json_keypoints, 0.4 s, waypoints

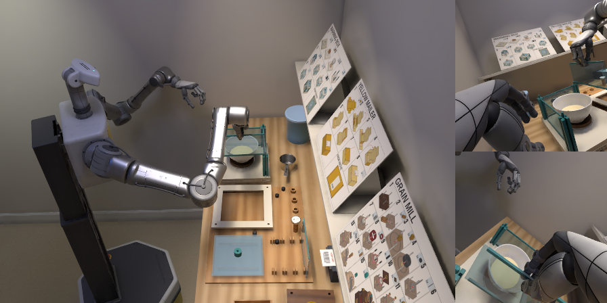R 671 -128 271, 8 5 -100, 39 92 7, 0, tips 17 42 134, 25 57 136, 7 58 135, -11 47 60. L 588 265 236, 19 -52 -83, -81 40 -44, 40, tips 14 -23 134, 26 -79 135, 7 -79 135, -11 -43 71. Base. Camera 139 -1575 1432, 24 74 -63, 93 -35 -6
{"right": {"points": [662.2, -133.6, 390.4, 667.4, -137.1, 270.2, 675.2, -118.7, 271.6], "thumb": [17.2, 42.1, 133.8], "index": [25.5, 57.1, 135.7], "middle": [7.4, 57.6, 134.8], "ring": [-10.7, 46.8, 60.4]}, "left": {"points": [565.0, 327.6, 335.6, 564.2, 276.5, 223.0, 612.5, 252.8, 249.4], "thumb": [14.0, -22.7, 134.1], "index": [26.1, -78.7, 135.5], "middle": [7.0, -79.0, 135.3], "ring": [-10.6, -43.4, 71.1]}, "base": [0.0, 0.0, 0.000]}

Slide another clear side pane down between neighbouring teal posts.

{"right": {"points": [664.3, -136.2, 382.1, 667.9, -137.5, 261.7, 675.5, -118.7, 263.4], "thumb": [18.1, 57.9, 127.8], "index": [23.3, 48.0, 132.1], "middle": [6.6, 51.5, 131.6], "ring": [-10.7, 46.1, 60.7]}, "left": {"points": [565.0, 327.6, 335.6, 564.2, 276.5, 222.9, 612.6, 252.7, 249.4], "thumb": [14.1, -23.4, 134.3], "middle": [6.9, -78.8, 135.1], "ring": [-10.6, -43.5, 70.8]}}
